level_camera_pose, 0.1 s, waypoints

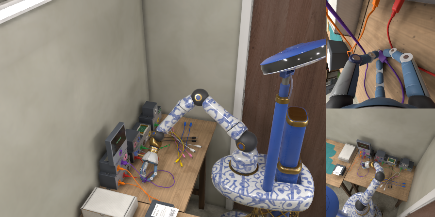R -159 1333 1373, -31 66 -68, 28 75 60, 16, tips 0 -13 147, 16 6 147, -17 7 146. Base. Camera 2189, -2 54 84, 100 4 0
R460833593469566432528575560016t500500500i500500500m500500500 B500500500

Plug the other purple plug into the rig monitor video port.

R460834593469566432528575560016t500504500i499503500m501503500
